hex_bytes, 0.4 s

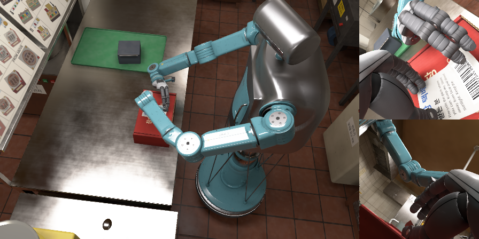R -12 1151 821, 18 44 -88, 9 -90 -43, 22, tips 15 25 125, 21 62 125, 4 62 125. L -99 1165 813, -9 100 0, 6 0 -100, 37, tips 15 -22 124, 21 -74 125, 4 -75 125. Base. Camera 2115, 4 84 54, 100 -4 0

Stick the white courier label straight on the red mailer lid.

81E7E07B08027CB816D3D7FA8157F68008008008008008008008008007F78087FF8E17F381E7FA800800800800800800800800800
